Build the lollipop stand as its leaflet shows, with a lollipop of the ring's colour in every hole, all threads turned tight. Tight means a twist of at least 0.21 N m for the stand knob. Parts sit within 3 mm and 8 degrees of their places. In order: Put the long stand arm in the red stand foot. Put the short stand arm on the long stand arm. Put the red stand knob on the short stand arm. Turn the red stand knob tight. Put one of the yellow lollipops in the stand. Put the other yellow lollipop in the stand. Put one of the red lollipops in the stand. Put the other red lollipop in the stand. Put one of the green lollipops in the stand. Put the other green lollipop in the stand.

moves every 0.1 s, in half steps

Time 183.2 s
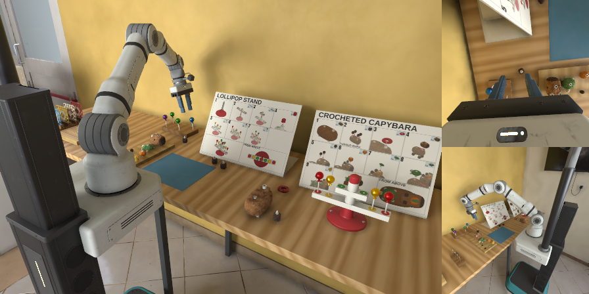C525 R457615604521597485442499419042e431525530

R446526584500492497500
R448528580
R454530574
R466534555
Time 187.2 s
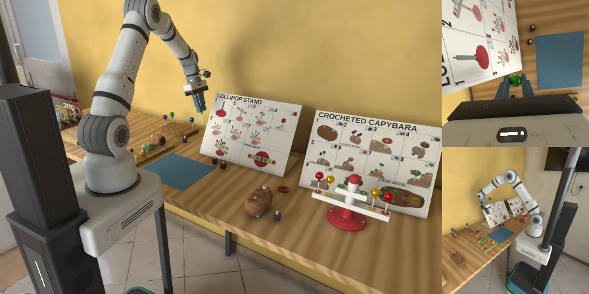C525 R480604572522596484442500418024e439503507

R563472405500512500500
R563472405499514501500
R563472405499514501500
R561472407497512500500
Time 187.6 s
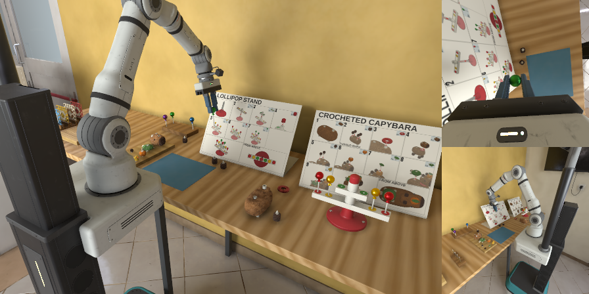C525 R493598551520596482434500424024e443495494

R561472407497512500500
R564472407499512501500
R564472407500514500500
R563472405500514500500
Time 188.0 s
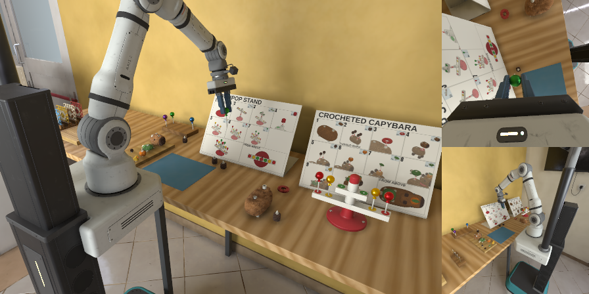C525 R507593531517596480427499431024e446490482

R561472407497512500500
R564472407497512500500
R564472407499512501500
R563474405499512501500
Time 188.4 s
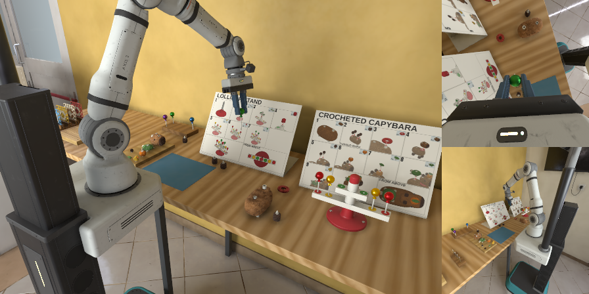C525 R521587510514597478422498438024e448487472

R563472405499514499500
R562472408499514499500
R562472408499512501500
R564474407499512501500
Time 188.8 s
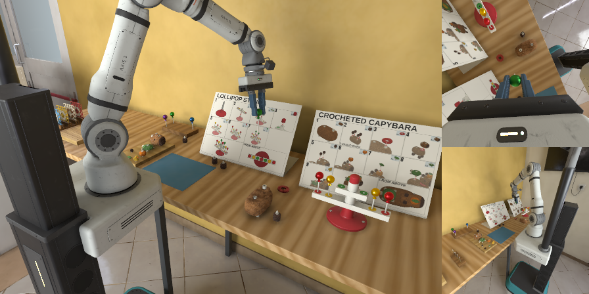C525 R534581489512597477416497446024e451486464

R565474408499512499500
R569480410499512499500
R575486416499512501500
R588502428499512501500
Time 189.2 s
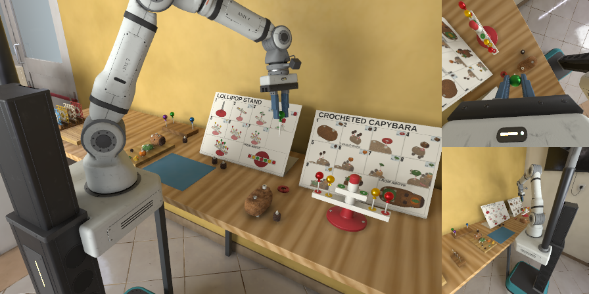C525 R550577470509597476411497454024e459489459

R596516440499512499500
R600524450499514499500
R601528454500514500500
R603532455500512500500
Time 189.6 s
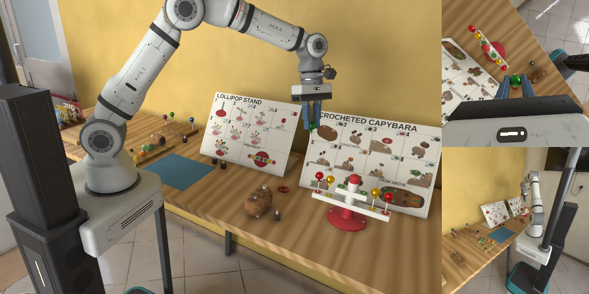C525 R571582459506597475407496463024e477499457

R603532455499512499500
R604530457499512499500
R603532458499510499500
R594534461500506500500
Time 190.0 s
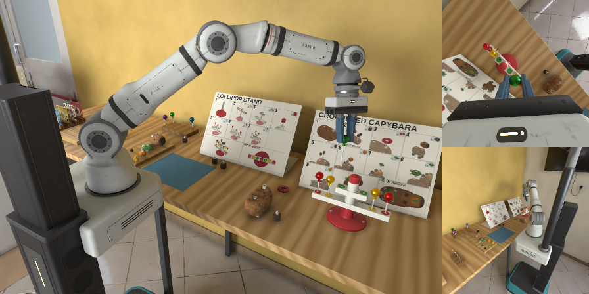C525 R594589449503597474404496471024e497519455

R585532466
R572544470499500499500
R559566476
R540572485
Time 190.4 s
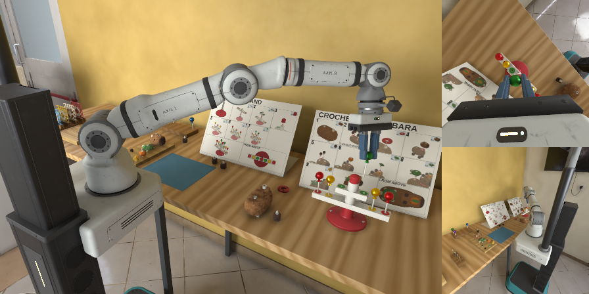C525 R607598443503597474404496472024e512546452

R519562494
R504538499
R500514500
hold
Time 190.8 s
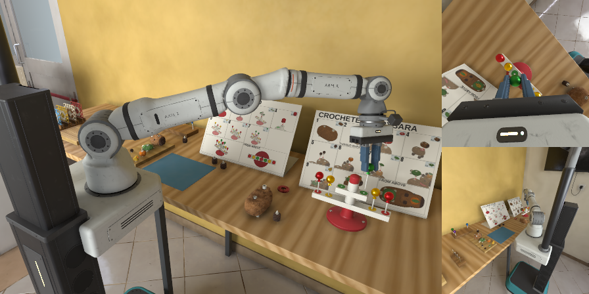C525 R609607442504596474404496472024e514553451

hold
R499500501
R499502501
R499506501499500501500
R500510500
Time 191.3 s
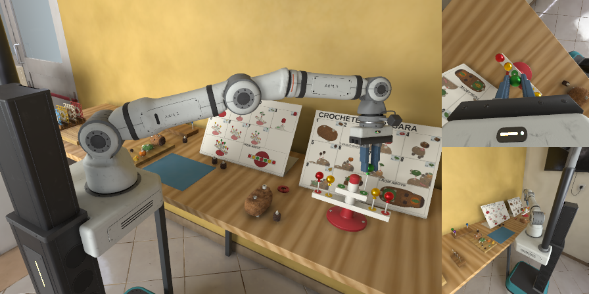C525 R609608442503596473404495472024e514553452

R500512500499500501500
R500510500
R499510501
R499510501
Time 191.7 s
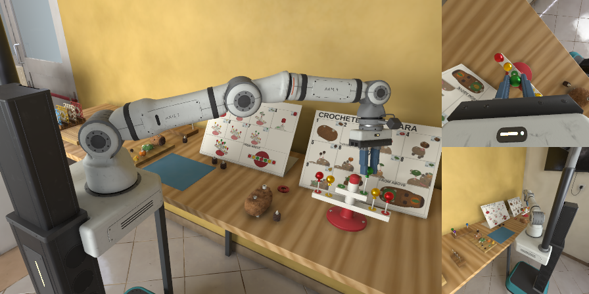C525 R609610442503596473404495472024e515554452

R500510500
R500510500
R500510503
R500510503
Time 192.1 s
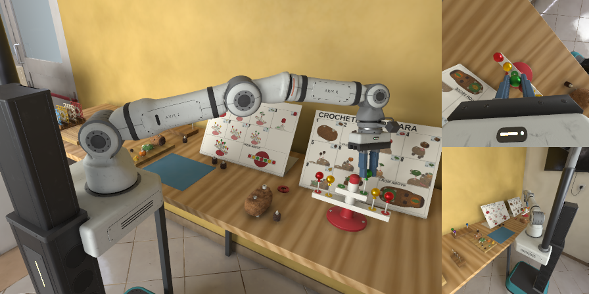C525 R609612442503596473404495472024e515554452

R500512503
R499510501
hold
hold
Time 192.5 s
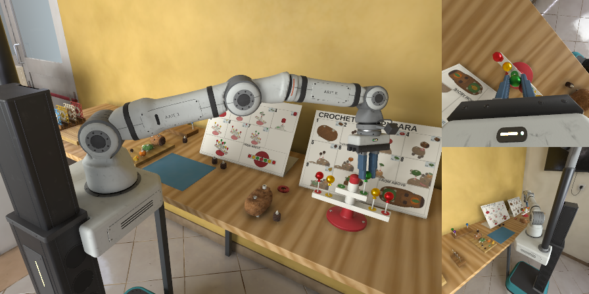C525 R609614443503596472404495472024e515554452

R500504500501500501519
hold
hold
hold
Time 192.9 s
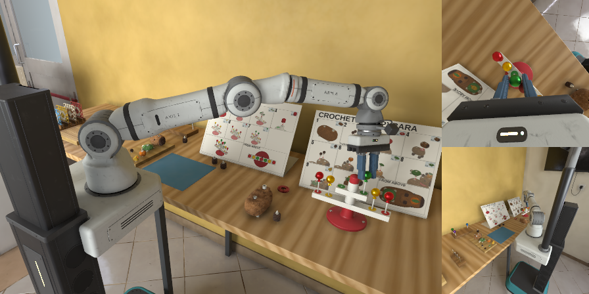C525 R609615443503596472404494472033e515554452

R500498500
hold
hold
hold
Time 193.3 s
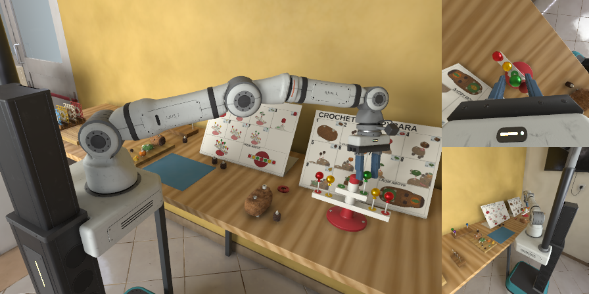C525 R609614443503596473404495472043e515554452

R494474505
R485452513
R463452536
R443468557
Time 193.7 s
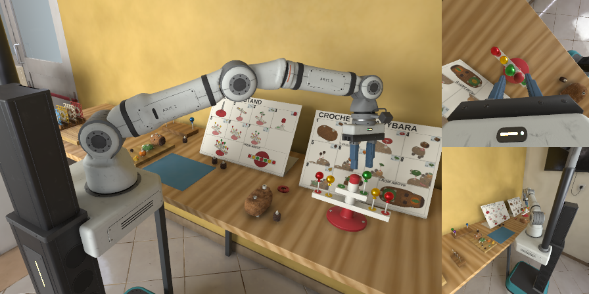C525 R604607448503596473404495472043e511544454

R427482572
R421494577
R420502578500492500500
R421504580500482500500
